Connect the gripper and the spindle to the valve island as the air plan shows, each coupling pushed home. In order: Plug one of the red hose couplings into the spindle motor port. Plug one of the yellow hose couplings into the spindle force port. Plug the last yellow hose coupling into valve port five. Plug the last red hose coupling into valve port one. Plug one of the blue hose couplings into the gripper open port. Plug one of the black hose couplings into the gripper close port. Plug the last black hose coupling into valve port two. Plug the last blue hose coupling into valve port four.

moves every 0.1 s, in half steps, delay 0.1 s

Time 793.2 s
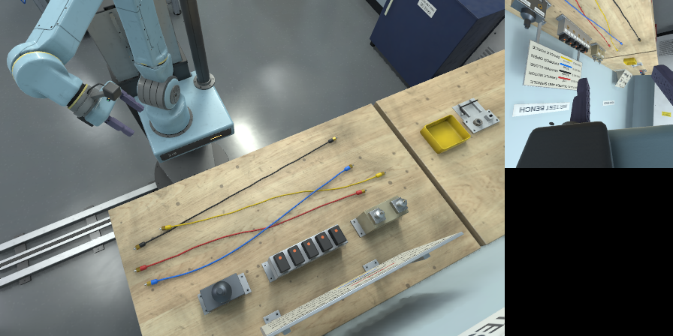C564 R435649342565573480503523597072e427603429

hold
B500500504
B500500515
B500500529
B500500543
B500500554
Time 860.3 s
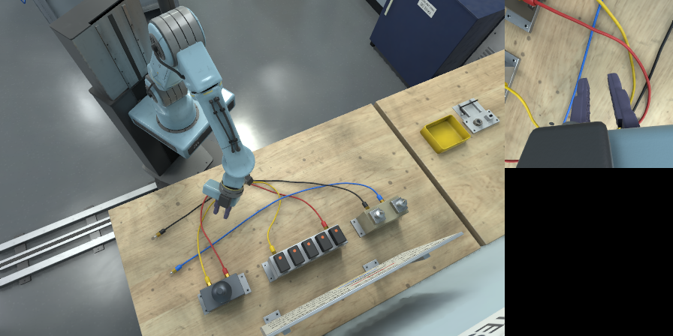C564 R479722313477583450410501544022e462617381

R395502480500522500500e461494487
R393502481500522500500e461494484
R393504479501522499500
R402512482503522500500
R410522485501522501500
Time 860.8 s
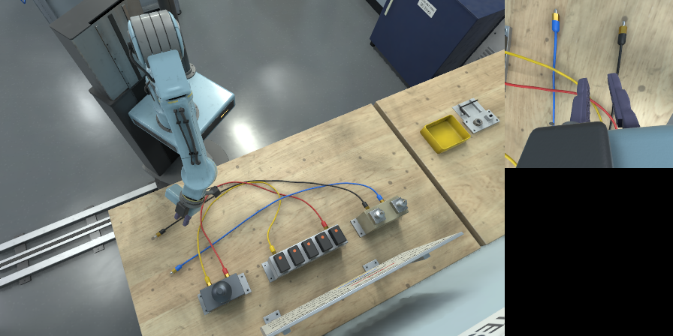C564 R450723308467584457421501562022e452615378

R427532489500522500500
R448538491500520500500
R469536496501518501500
R487528498500514500500
R497514500
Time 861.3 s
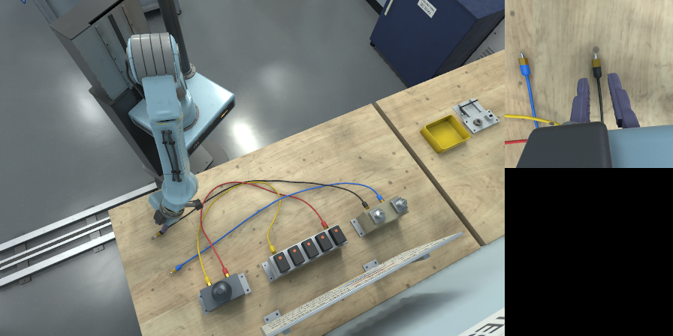C564 R434732306459584465435500576022e452621367

hold
hold
R494516497501502501500
R490532493
R491538490500502500500
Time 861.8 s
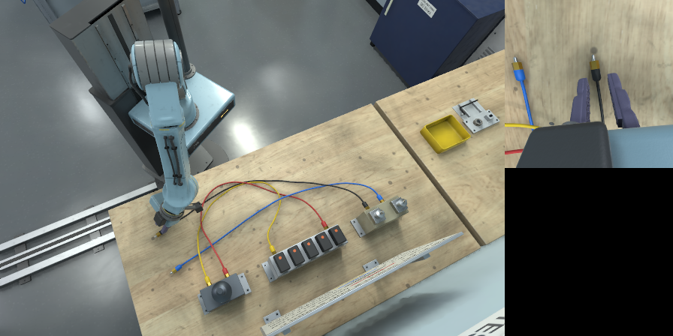C564 R434735305458584466436500577022e453622366

R492534494500504500500
R494524497
R499514499
hold
hold
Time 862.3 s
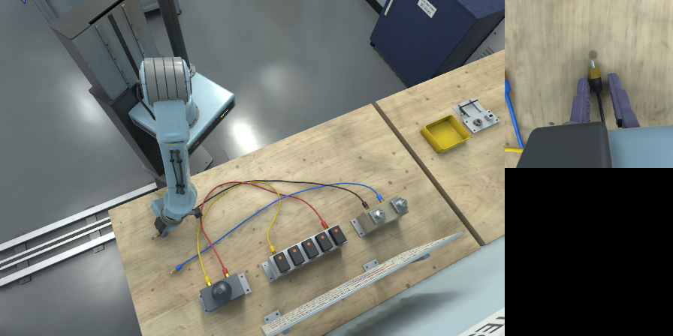C564 R432742304457584467437499578022e456628360

hold
R500500500500500500478
hold
hold
hold
hold
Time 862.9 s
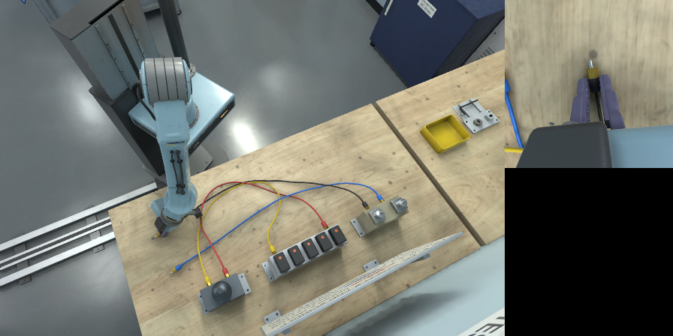C564 R432742304457584467437499578012e456628360

hold
R500494500500498500500
R498482504500496500500
R502466511500492500500
R512452519500484500500
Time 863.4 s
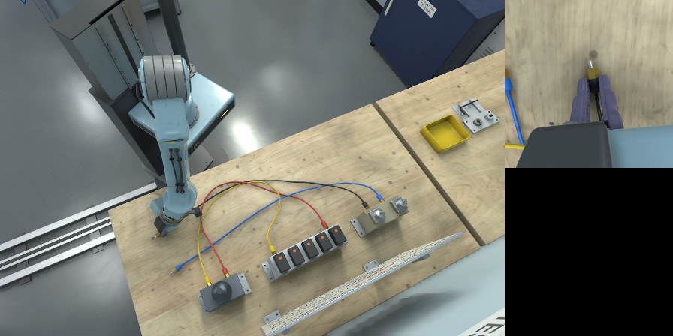C564 R432740304458584466436499577012e455627361

R527444527500478500500
R542440534500476500500
R556446541500474500500
R565460544501474499500e485468560
R569476545501474499500e492478548
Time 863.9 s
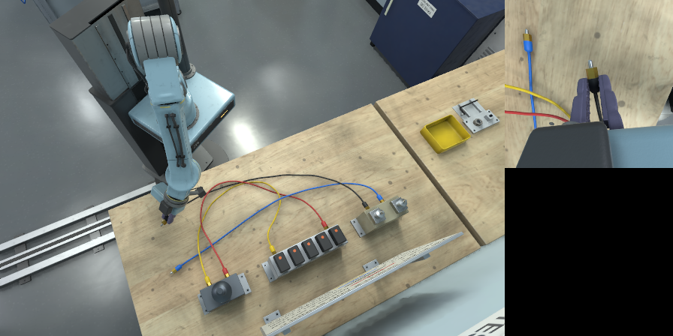C564 R443725314467584457421500561012e450614381

R570490547500474500500e506486538
R573498547500474500500
R575502543500476500500
R578502537500474500500
R581500532500474500500
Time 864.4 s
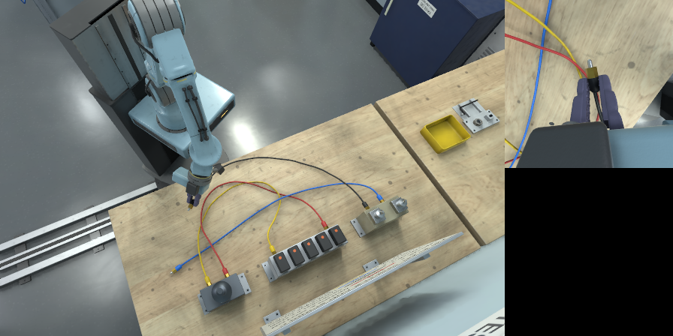C564 R461722324477584451409500542012e452611388

R583500525501474499500
R586500519501474499500
R589502511500474500500
R593500504500474500500
R595500497500476500500
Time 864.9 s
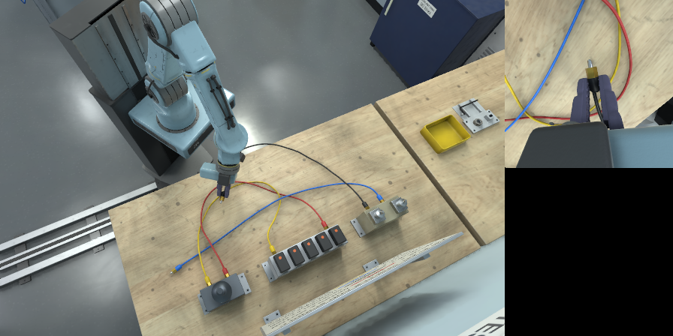C564 R484723331490584447402499518012e459612391

R598500491499474499500
R600502487499474499500
R603500482501474499500
R604500480501474499500
R606500479500474500500
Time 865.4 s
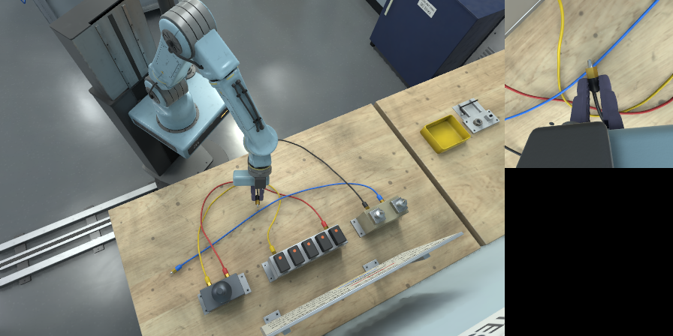C564 R511723328503585447400500494012e468617386

R603500476499476499500e531534463
R599500471499476499500
R588498463500474500500
R578498455500474500500
R557500453499478499500
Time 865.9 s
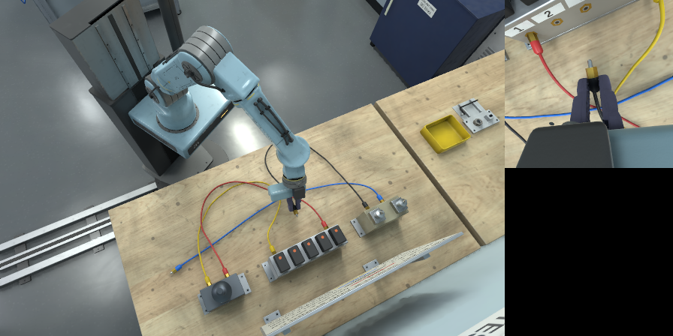C564 R539723320515585449405499470012e477627376

R537500460499482499500
R518500478499488499500
R506498489
hold
hold
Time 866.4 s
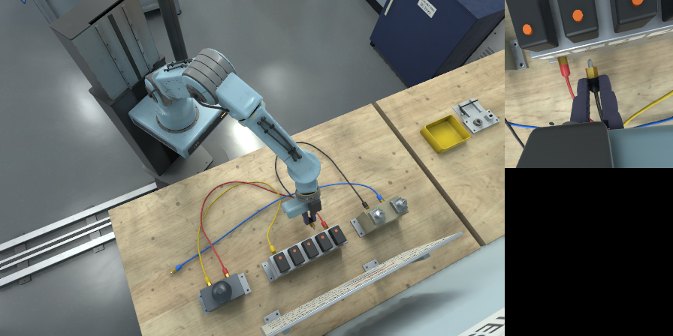C564 R548723312523584451410500457012e478633369

hold
R499514499
R499528499
R500534497
R502532496
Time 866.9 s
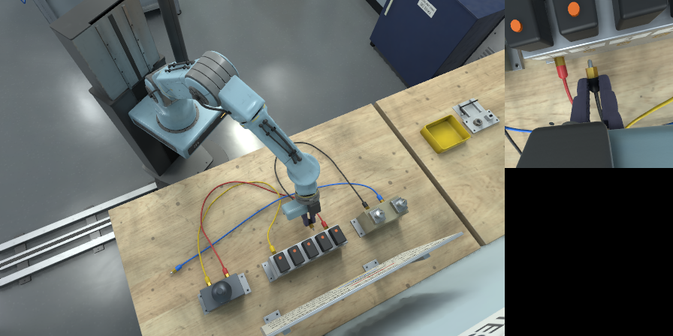C564 R548727312523584451410500457012e480634368

R503526492
R503516489
R503506489
R506500489
R508500488
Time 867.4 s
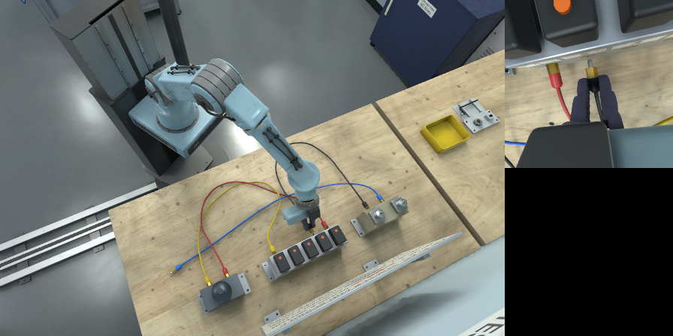C564 R549731309523584451410500457012e482638366

R506500486
R505500485
R508500482
R508502482
R506502483499498499500
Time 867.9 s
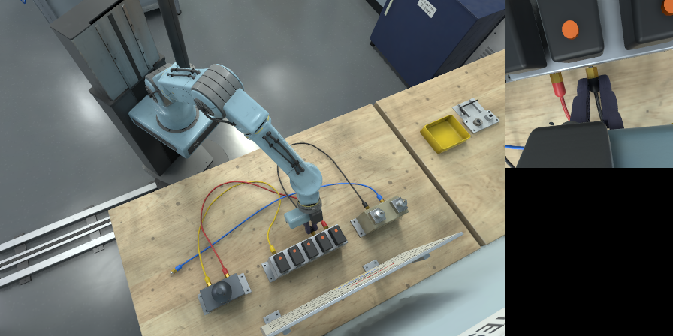C564 R551731307523585452410500457012e483640364

R505502485
hold
hold
R502502493
R499500499496500498514
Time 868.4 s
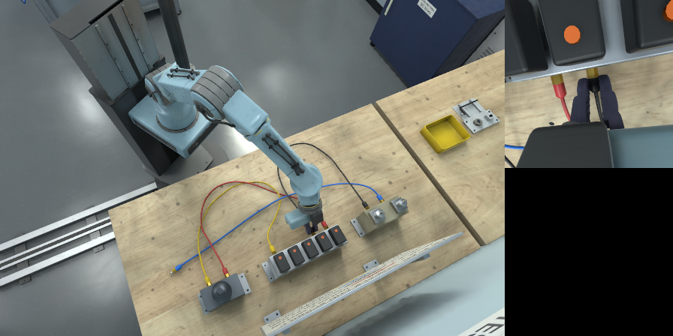C564 R551731307523585452410500457012e482641363

R499500501497500500510e499498501
hold
hold
hold
R496490504500502500500
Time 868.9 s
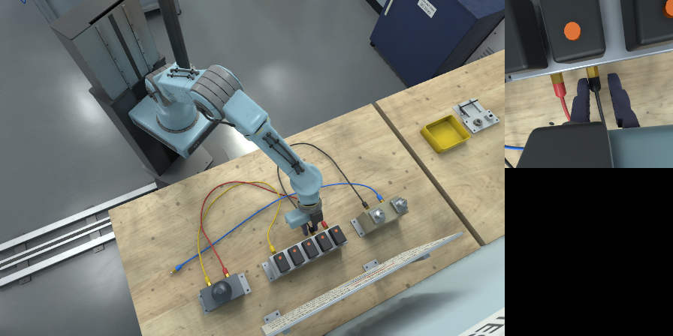C564 R551731307523584451410500456022e482640364

R491480508500506500500
R478466512499514499500
R461460511500522500500
R440460503500526500500
R418466491500530500504
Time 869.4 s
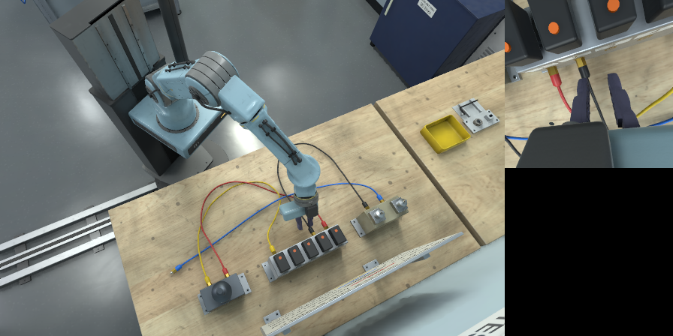C564 R542723309516584448404500471022e478632370

R403482478500530500500
R399496468500528500500
R397502462501528501500
R398502460501528501500
R395506460499530501500e468490489
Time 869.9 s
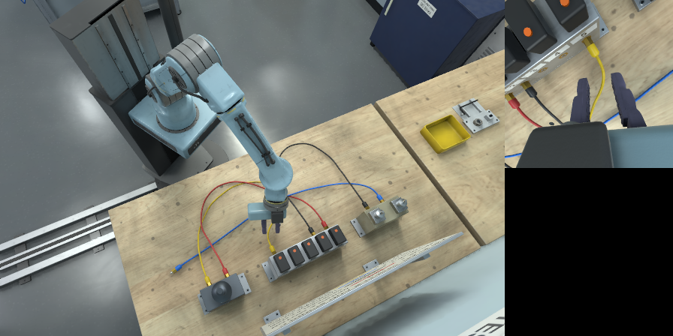C564 R517720302502584446400500496026e471626372

R398506463499528501500
R398504460500528500500
R395504460500530500500
R397504462500528500500
R395504463499528501500
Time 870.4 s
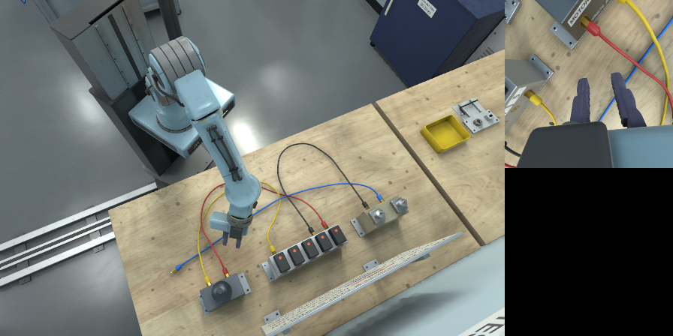C564 R489722291487584447403500523026e462624368

R398504463499528501500
R397506462500530500500
R401514463500530500500
R408524468500530500500e477518467
R427534474500528500500e489524464
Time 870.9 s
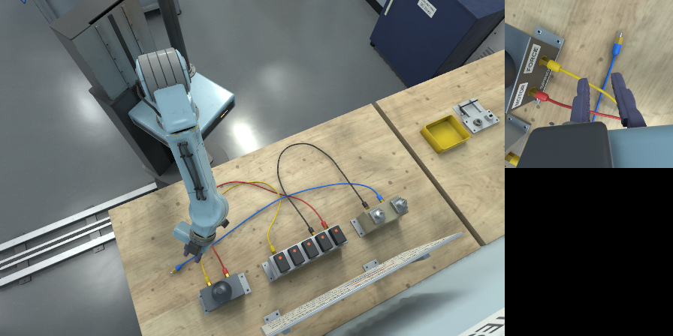C564 R461724282473583452413500549026e455626363

R446540482500528500500e503530465
R473536492499522501500e511526474
R489526497499516501500
R497514500500510500500
hold
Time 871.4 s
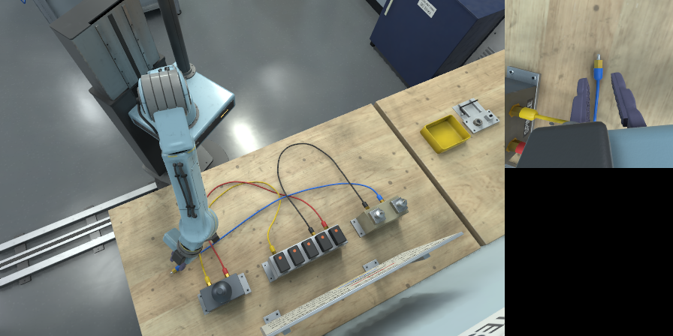C564 R451733278464583458425500566026e455632355

hold
R496516496
R492530491
R491536490501502501500
R492532491
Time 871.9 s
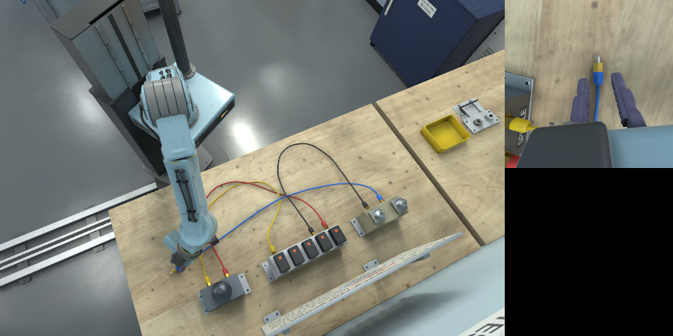C564 R450738277463583459425500567026e456635352

R496524496
R499514501
R500506503
R500502500
hold
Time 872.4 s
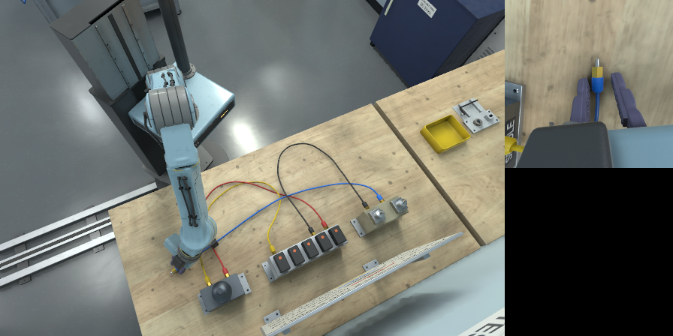C564 R449742276463583459426499567026e458639349

R500500500500500500473
hold
hold
hold
hold
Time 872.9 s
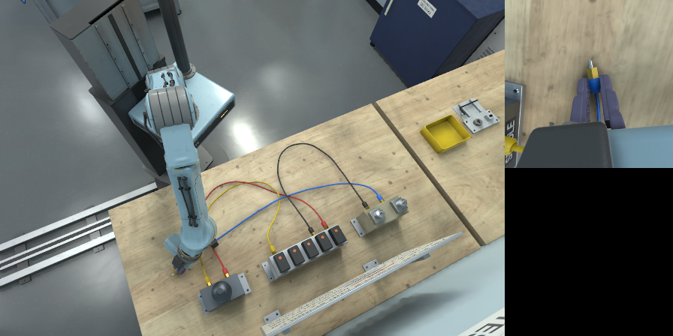C564 R449742276463583459426499567013e458639349

hold
R498494504
R495482510500498500500
R495466521500492500500
R497452538500486500500
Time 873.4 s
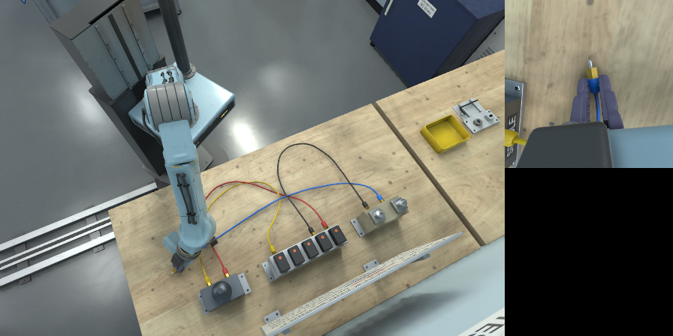C564 R449738279464583458424499565012e456635353

R503442557500480500500
R510438573500478500500
R515444587500478500500
R519460594500478500500e487446583
R523476599500478500500e488454579
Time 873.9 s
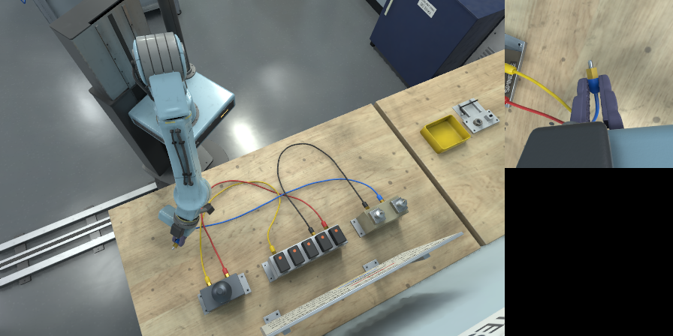C564 R451725297472583452414500550012e454621369

R524490600500478500500
R526500596501478501500
R529502590503476500500
R534500578501476499500
R540500567500478500500
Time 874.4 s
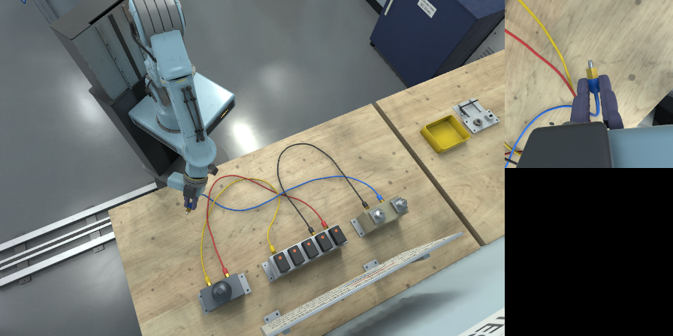C564 R458722323483583447405500530012e452611388

R547502551500478500500
R552502536500478500500
R561502522501478499500
R569500507501478499500
R574500492500478500500
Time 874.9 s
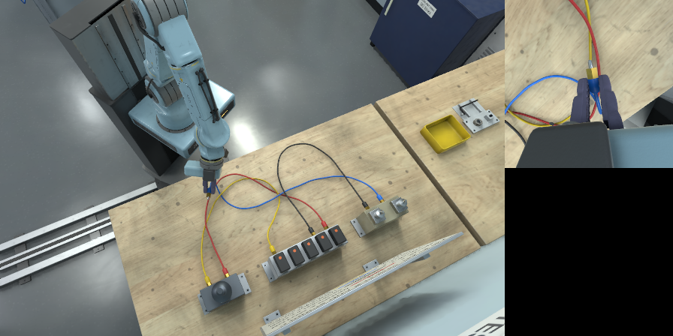C564 R475723333496583445400500507012e454610394

R580500481500478500500
R588500471500476500500
R592500461500476500500
R595500456500478500500
R597500454499478499500
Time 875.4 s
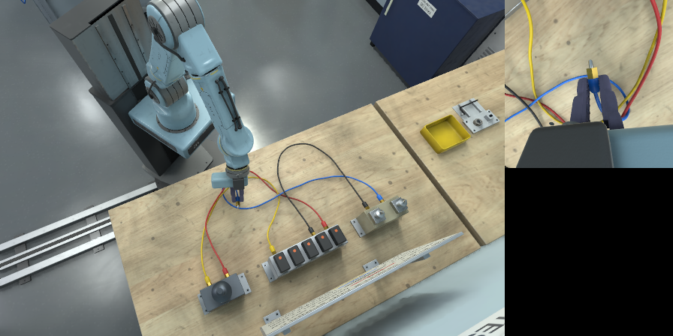C564 R496723326506583445401499487012e461613390

R591500451499478499500
R590498447499476499500
R585500441501476499500
R575498437501478499500
R553498440499482499500
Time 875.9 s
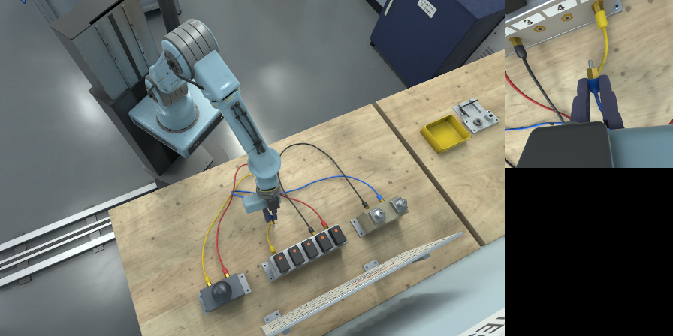C564 R523723310519584449407500464012e469624374

R537498452499484499500
R521500470499488499500
hold
R501498499500500500500
hold
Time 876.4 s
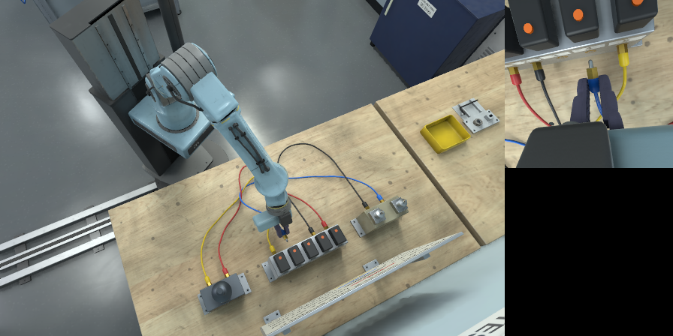C564 R528723303524583450410500456012e468628367

R499500499
hold
R500504500
R500516500501500501500
R500530497504500502500
R502534493504500502500
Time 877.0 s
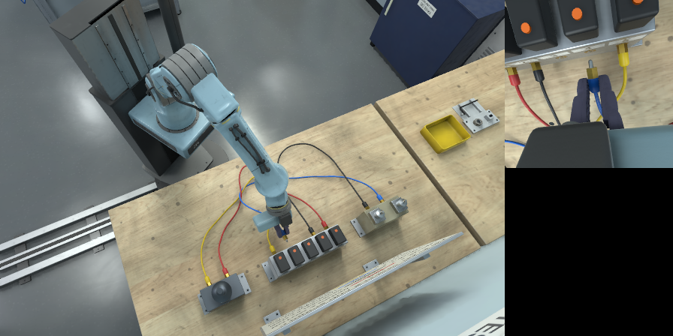C564 R528724302524584451410500456012e468629366

R502534493504500502500
R505524493
R505514490
R505506487
R505502487
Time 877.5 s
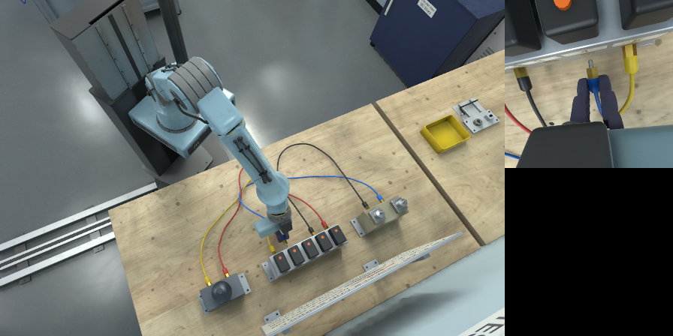C564 R529732300523585453410500456012e471634362

R505500487
R506498486
R505500482
R506500480
R506500480
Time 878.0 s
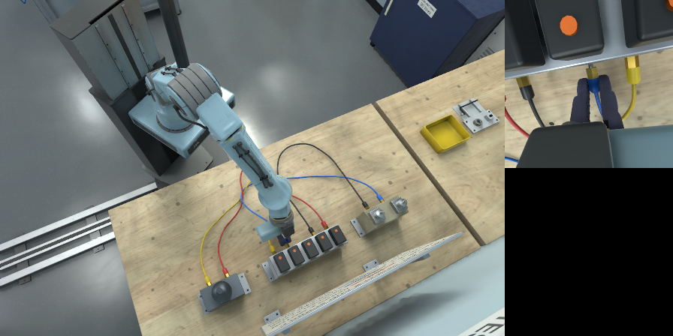C564 R530732298523586454410500456012e470635359

R505500482
Re496508490
hold
hold
R502500493
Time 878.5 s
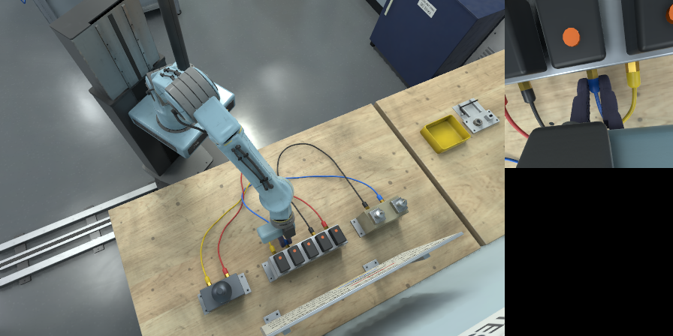C564 R531732297522586454410500456012e469636358

R500500500496500498515
R499500501497500500511
hold
R499500499
R500498500
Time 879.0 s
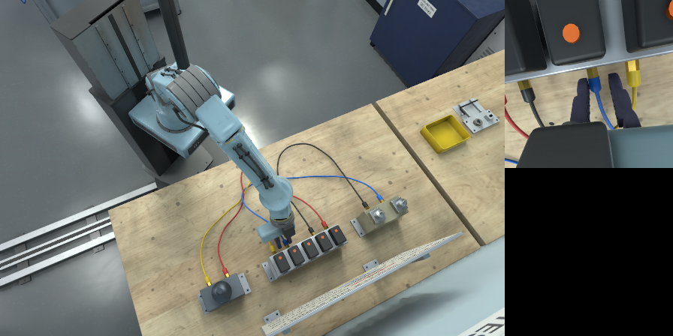C564 R531732297523585453410500456023e470636359

R497490506
R494476514
R489456529
R483442543
R475434556
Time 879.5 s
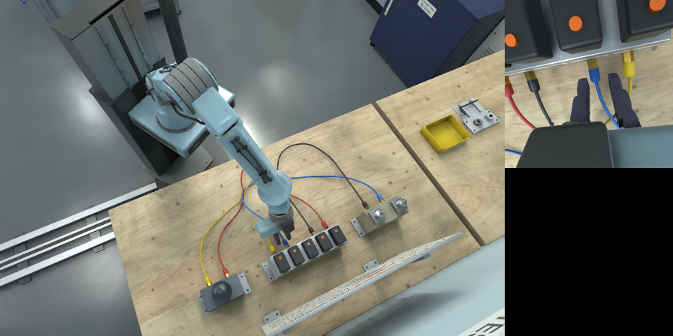C564 R529726301523585453410500456023e468631362

R472432561
R471440560
R474452554
R477464543
R480472535
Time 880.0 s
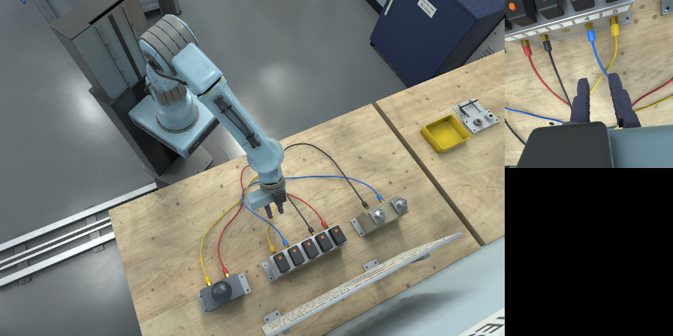C564 R522710316523585453410500456023e458618377

R489482524
R492490515
R497496506
hold
hold
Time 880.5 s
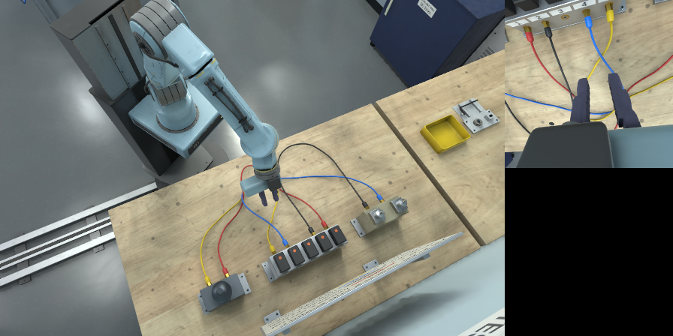C564 R519705322523585453410500456023e454614383

hold
hold
hold
hold
hold
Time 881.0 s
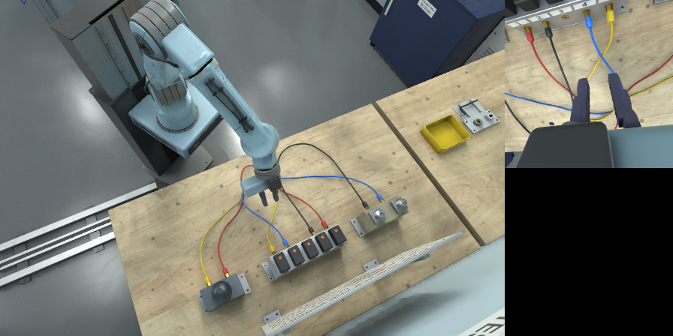C564 R519705322523585453410500456023e454614383

hold
hold
hold
hold
hold
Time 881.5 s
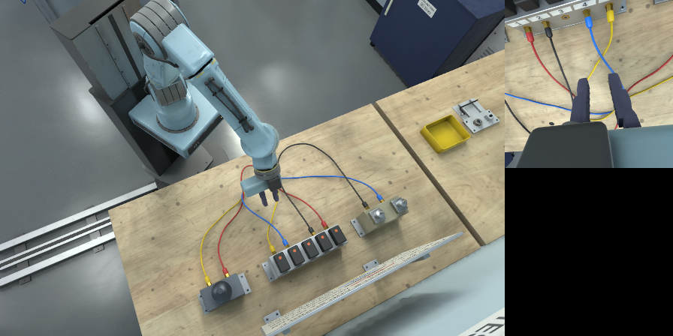C564 R519705322523585453410500456023e454614383

done
